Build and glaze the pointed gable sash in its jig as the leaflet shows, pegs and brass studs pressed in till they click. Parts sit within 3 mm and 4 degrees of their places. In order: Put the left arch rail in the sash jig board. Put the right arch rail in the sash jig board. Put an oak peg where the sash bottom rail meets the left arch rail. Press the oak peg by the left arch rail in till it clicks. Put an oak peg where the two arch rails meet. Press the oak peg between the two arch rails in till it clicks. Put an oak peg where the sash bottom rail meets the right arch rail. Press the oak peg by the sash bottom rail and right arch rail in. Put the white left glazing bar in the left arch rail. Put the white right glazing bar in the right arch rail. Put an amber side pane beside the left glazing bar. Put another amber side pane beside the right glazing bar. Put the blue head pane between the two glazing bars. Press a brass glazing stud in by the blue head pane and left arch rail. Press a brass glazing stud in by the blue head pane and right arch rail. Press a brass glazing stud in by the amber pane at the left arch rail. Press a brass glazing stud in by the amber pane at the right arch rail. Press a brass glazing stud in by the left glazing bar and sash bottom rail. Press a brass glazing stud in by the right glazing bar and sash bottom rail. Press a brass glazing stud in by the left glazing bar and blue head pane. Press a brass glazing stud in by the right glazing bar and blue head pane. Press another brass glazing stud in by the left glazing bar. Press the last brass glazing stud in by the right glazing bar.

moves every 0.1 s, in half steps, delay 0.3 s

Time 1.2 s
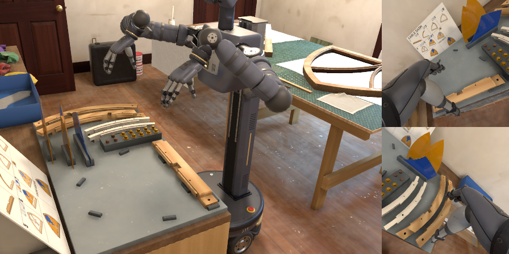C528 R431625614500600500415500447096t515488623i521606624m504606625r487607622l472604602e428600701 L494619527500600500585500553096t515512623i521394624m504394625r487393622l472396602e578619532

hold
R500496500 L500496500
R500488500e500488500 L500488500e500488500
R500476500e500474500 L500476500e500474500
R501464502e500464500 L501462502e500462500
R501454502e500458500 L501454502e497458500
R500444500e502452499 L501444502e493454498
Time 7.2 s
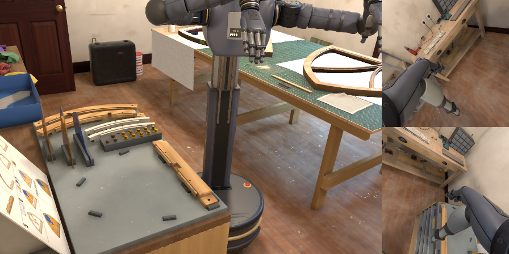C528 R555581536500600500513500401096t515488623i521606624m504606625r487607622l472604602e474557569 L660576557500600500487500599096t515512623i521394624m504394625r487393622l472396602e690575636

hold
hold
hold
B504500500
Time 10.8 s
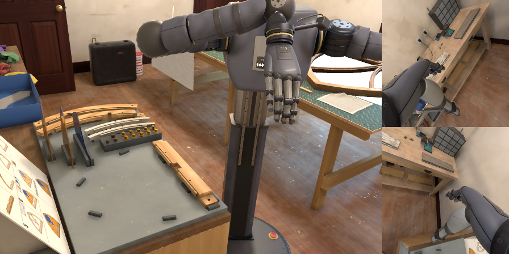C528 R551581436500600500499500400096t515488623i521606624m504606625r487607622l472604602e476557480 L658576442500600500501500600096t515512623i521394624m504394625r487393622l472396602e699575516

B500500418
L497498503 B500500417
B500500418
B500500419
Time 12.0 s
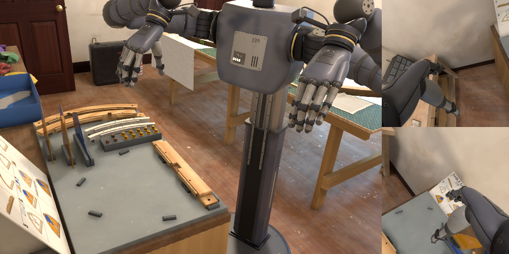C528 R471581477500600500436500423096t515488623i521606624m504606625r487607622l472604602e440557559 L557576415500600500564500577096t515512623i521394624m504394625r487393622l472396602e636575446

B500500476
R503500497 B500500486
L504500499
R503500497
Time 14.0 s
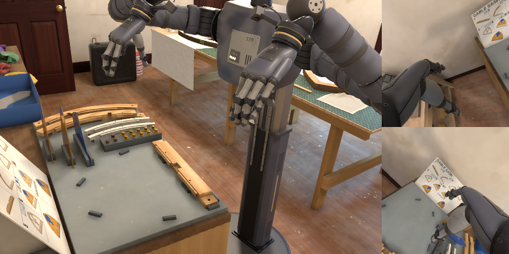C528 R458581493500600500425500434096t515488623i524605624m506606625r490540567l479538562e440557579 L534576418500600500575500566096t515512623i521394624m504394625r487393622l472396602e617575437

R463548564500530500500t500513500i500490499m500488500 L454560511510522502500
R455558579500536500500t500513500i500491500m500488500 L447572515513528502500
R448564587500540500500t500506500i500495500m500490500 L444576514513530502500
R448568590500542500500t500505500i500497500m500495500e492530576 L442578516514528504500
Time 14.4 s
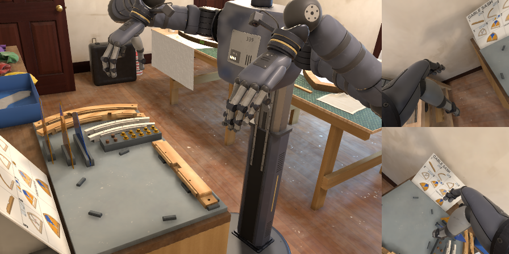C528 R455585498500600500420500440078t515499624i524591626m506595625r490540566l478539559e439559583 L531581419499600503579499561096t515512623i521394624m504394625r487393622l472396602e616577437

R450570591502544499500t500505500i500497500e496526578 L444578514514528504500
R448568593502544499500t499500500i500499500m500499500 L444578514514528504500
R447568591500542500500t500504500i500497500m500497500 L444576514514528504500
R448568590501542502500t500499500i500501500m500499500 L442576516514530504500
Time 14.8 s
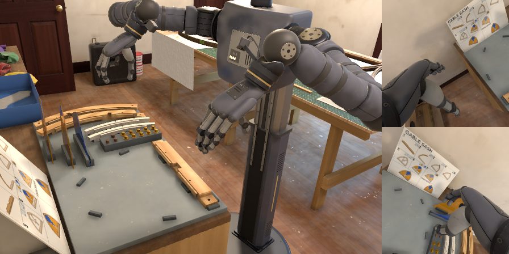C528 R445599516500600499406500465057t515510624i524583625m506582625r490540566l478539559e436566598 L519597423500599513590495543096t515512623i521394624m504394625r487393622l472396602e611584437

R450570591503542500500 L442578516511530504500
R448570593502544499500i500501500 L442578513511528504500
R448570593500544500500e519514568 L444578514513528502500
R448568590501542502500 L444574514514528504500
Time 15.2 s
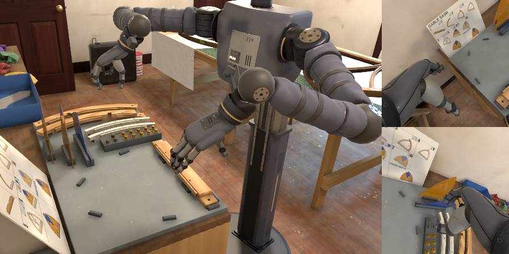C528 R435611533500600499400500492052t515513624i524580625m506581625r490540566l478539559e437573615 L508611426501597522597493524096t515512623i521394624m504394625r487393622l472396602e601593437

R448566590501542502500 L447572515512526505500e434524515
R450568591500542500500 L457560511508522503500
R450570591500542500500 L470542508506516500500
R450570591500544500500 L483522504503508500500
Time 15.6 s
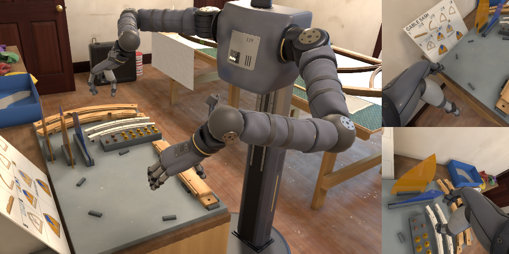C528 R423628555500600500404500528054t515512624i524581625m506581625r490540566l478539559e441577629 L494630430506594532600494499096t515512623i521394624m504394625r487393622l472396602e587601440

R448566593500544500500 L494508502501502502500
R450566591501542502500
R450566589501542502500
R451564584500540500500
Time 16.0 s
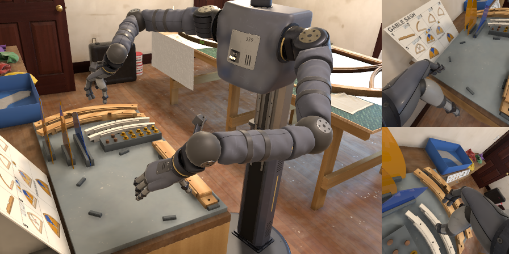C528 R413642573500600500415501553054t515512624i524581625m506581625r490540566l478539559e446579639 L487639432509593536599496487096t515512623i521394624m504394625r487393622l472396602e577604442

R456558578500536500500
R466544561501528502500
R477530541501520502500
R489516520
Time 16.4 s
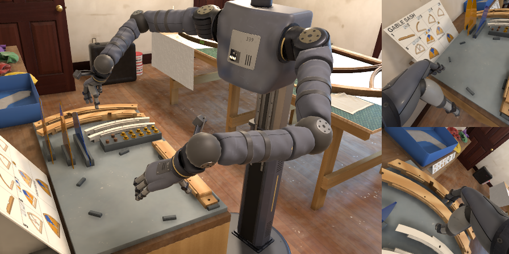C528 R401658594501600500439500579054t515512624i524581625m506581625r490540566l478539559e449582643 L487639432508593537599496487096t515512623i521394624m504394625r487393622l472396602e577604442

R497504505
hold
hold
R499514498
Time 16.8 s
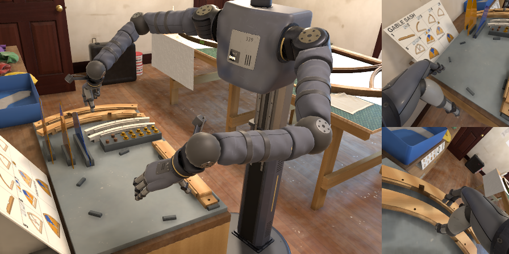C528 R396665604500600500452500588054t515512624i524581625m506581625r490540566l478539559e449584643 L487639432508593537599496487096t515512623i521394624m504394625r487393622l472396602e577604442

R497530497e493506485
R499542496
R497544497
R500540500
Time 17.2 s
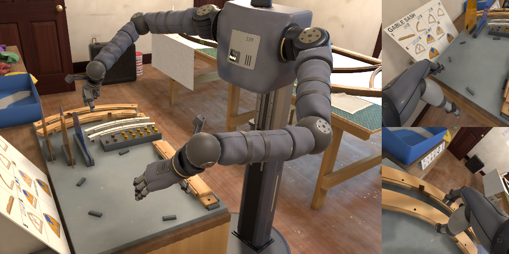C528 R395665604500600500452500588054t515512624i524581625m506581625r490540566l478539559e449584642 L487639432508593537599496487096t515512623i521394624m504394625r487393622l472396602e577604442

R500530500
R500516500
hold
R501506502
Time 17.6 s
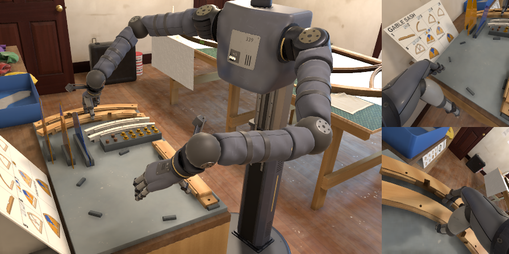C528 R395675603500600500452500588054t515512624i524581625m506581625r490540566l478539559e447587639 L487640432508593537599496487096t515512623i521394624m504394625r487393622l472396602e577604442

hold
Rt501507500i497492500m498500500
Rt502512500i497489500m498491500
Ri498489500m498490501
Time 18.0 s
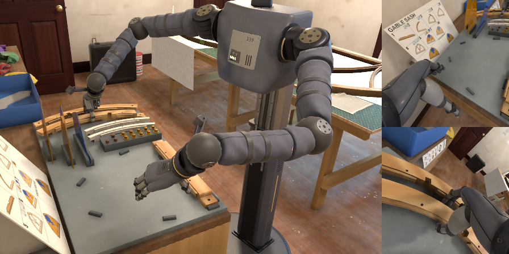C528 R395677603500600501452499588054t515512624i524581625m506582625r490540566l478539559e447588638 L487639432508593537599496487096t515512623i521394624m504394625r487393622l472396602e577604442

R501504502t501508500
Rt501511499i500492499
Rt501515499i500489499m499496500
Ri499488498m499495499
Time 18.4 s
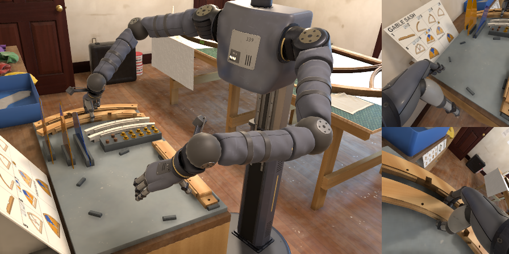C528 R395677603500600501452499588039t516520625i521573626m504574626r490540566l478539559e447588638 L487640432508593537599496487096t515512623i521394624m504394625r487393622l472396602e577604442

Ri499487498m499493499
Ri499485496m500493499
Ri499484496m500492499
hold
R502502499500502500500
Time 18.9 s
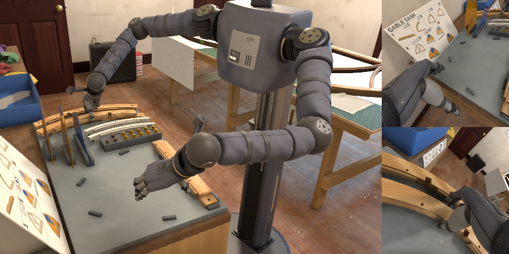C528 R395677603500600500452500588037t516520626i521571626m503572627r490540566l478539559e447588638 L487639432508593537599496487096t515512623i521394624m504394625r487393622l472396602e577604442

hold
R502500499500500500500
R503484500
R501462502
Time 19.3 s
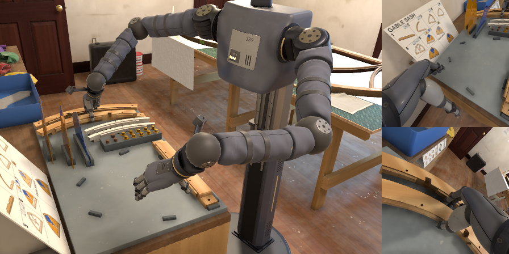C528 R395677603500600500452500588037t516519626i520570626m502571627r490540566l478539559e447588638 L487639432508593537599496487096t515512623i521394624m504394625r487393622l472396602e577604442

R504430505500498500500
R510404512500494500500
R522392528500486500500
R531388539500478500500
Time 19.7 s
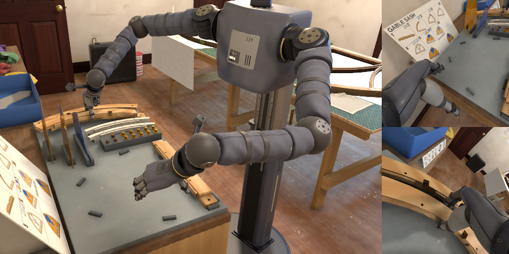C528 R395674604500600500452500588037t517518626i520569626m502570627r490540566l478539559e447586639 L487640432508593537599496487096t515512623i521394624m504394625r487393622l472396602e577604442

R540386531500468500500
R546390508500458500500
R546418458500448500500
R539450411500444500500
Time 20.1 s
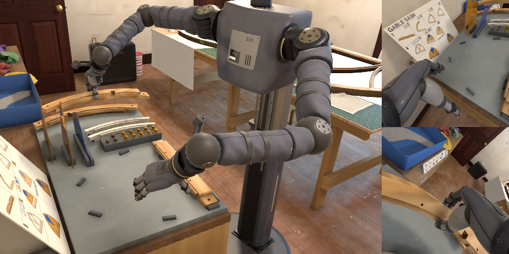C528 R400649610500600500441500581037t517517626i520569626m502569627r490540566l478539559e454577652 L487640432508593537599496487096t515512623i521394624m504394625r487393622l472396602e577604442

R532476382500444497500
R529492374500446497500
R532498375500446500500
R536500376500446500500e456518443
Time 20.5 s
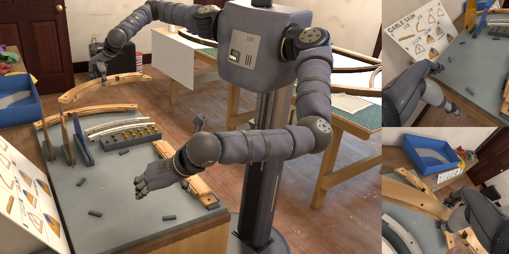C528 R409634598499600500415499553037t517517626i520569626m502569627r490540566l478539559e461571660 L487639432508593537599496487096t515512623i521394624m504394625r487393622l472396602e577604442

R541500380499446498500e459512440
R544502380497448500500e462514438
R549508383497448500500e466520437
R554510385500448500500e467520431
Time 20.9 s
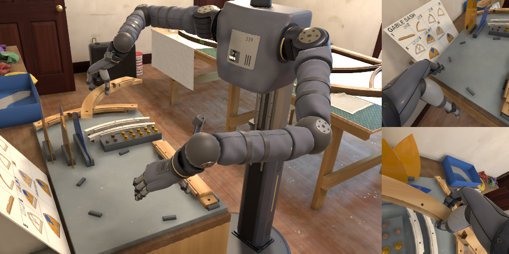C528 R415634575500600501402500521037t517517626i520569626m502569627r490540566l478539559e452576649 L487640432508593537599496487096t515512623i521394624m504394625r487393622l472396602e577604442

R558512386500448500500e470520426
R562512388499448498500e474520424
R564514391499448498500e478520423
R564514391500448500500e482520418
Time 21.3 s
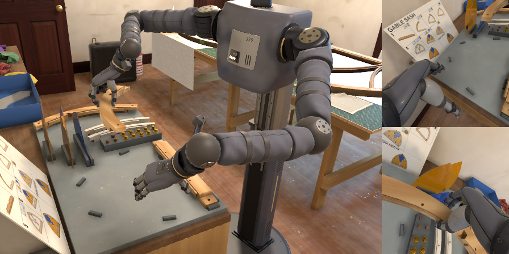C528 R427636546500600501403500477037t517517626i520569626m502569627r490540566l478539559e444580635 L487640432508593537599496487096t515512623i521394624m504394625r487393622l472396602e577604442

R564514391500448500500e486518417
R564516391499448498500e492518414
R563518392499450498500e496516413
R559518394497452500500e501512412
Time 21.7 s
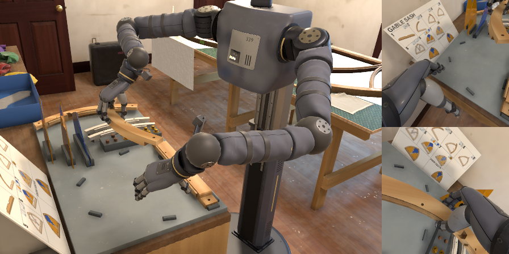C528 R440639522500600501419500442037t517517626i520569626m502569627r490540566l478539559e439584617 L487640432508593537599496487096t515512623i521394624m504394625r487393622l472396602e577604442

R553520396497454500500e506512415
R548526400500456500500e510512417
R542530405500458500500e516512417
R536532408499462498500e521516421
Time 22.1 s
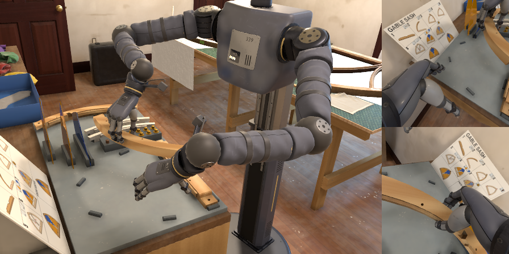C528 R453643499500600500445500416037t517517626i520569626m502569627r490540566l478539559e438587598 L487640432508593537599496487096t515512623i521394624m504394625r487393622l472396602e577604442

R530536410499464498500e525514422
R529538411497466500500e529514424
R526538414497468500500e535514422
R526542420500470500500
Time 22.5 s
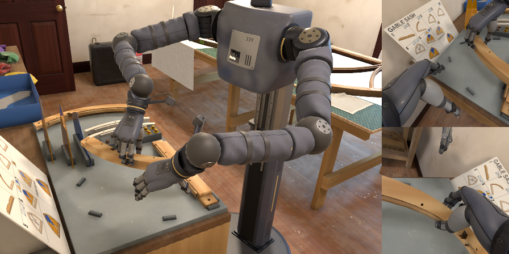C528 R462650479500600501473501404037t517517626i520569626m502569627r490540566l478539559e441590580 L487640432508593537599496487096t515512623i521394624m504394625r487393622l472396602e577604442

R519548436500476500500
R513554457497484500500
R504550480497492500500
R500540494
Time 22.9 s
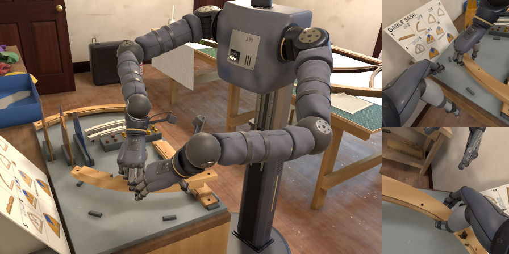C528 R467659461500600501497501400037t517517626i520569626m502569627r490540566l478539559e449593563 L487640432508593537599496487096t515512623i521394624m504394625r487393622l472396602e577604442

R497522500500500500500
hold
R498498501
hold
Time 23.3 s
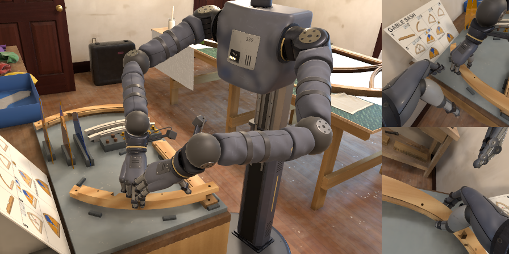C528 R469669456500600500503500400037t517517626i520569626m502569627r490540566l478539559e455599557 L487640432508593537599496487096t515512623i521394624m504394625r487393622l472396602e577604442

hold
hold
hold
R500496503
hold
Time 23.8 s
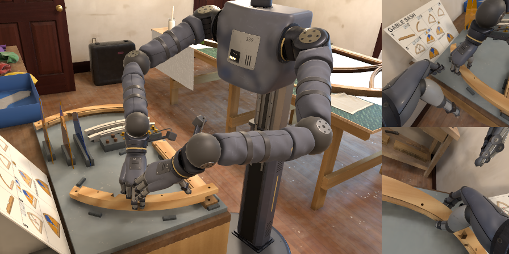C528 R468670456500600500503500400037t517517626i520569626m502569627r490540566l478539559e455600557 L487640432508593537599496487096t515512623i521394624m504394625r487393622l472396602e577604442

hold
R500498500
hold
R502498499501498502500
R506498498504496505500
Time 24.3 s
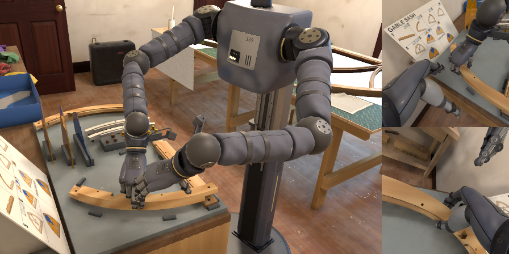C528 R468669457500600500502500400037t517517626i520569626m502569627r490540566l478539559e455600557 L487640432508593537599496487096t515512623i521394624m504394625r487393622l472396602e577604442

R507498496505496506500
R508496493507494508500
R506496495
R503498497503498503500
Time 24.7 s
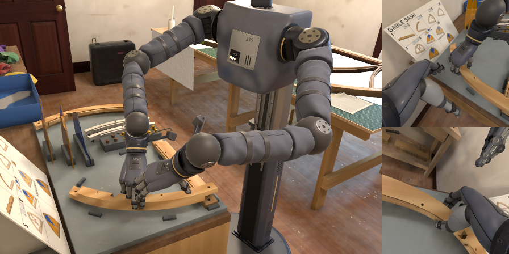C528 R469670456499600501504501400037t517517626i520569626m502569627r490540566l478539559e455599556 L487640432508593537599496487096t515512623i521394624m504394625r487393622l472396602e577604442

hold
hold
R500504500
R502512499
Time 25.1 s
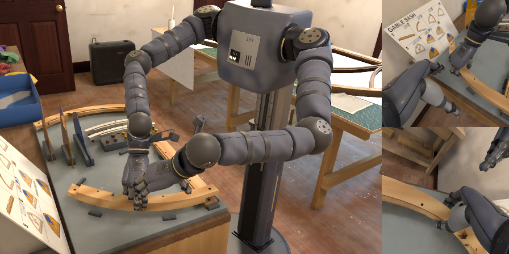C528 R469670455495600504506505400037t517517626i520569626m502569627r490540566l478539559e457598553 L487640432508593537599496487096t515512623i521394624m504394625r487393622l472396602e577604442

R502516499
R502514499
R500510500
R498506501
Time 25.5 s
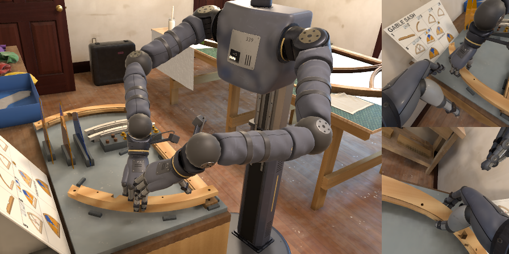C528 R469671455495600504506505400037t517517626i520569626m502569627r490540566l478539559e457599553 L487640432508593537599496487096t515512623i521394624m504394625r487393622l472396602e577604442

R500504503
R503502503
R503506503
R501510502e502500499
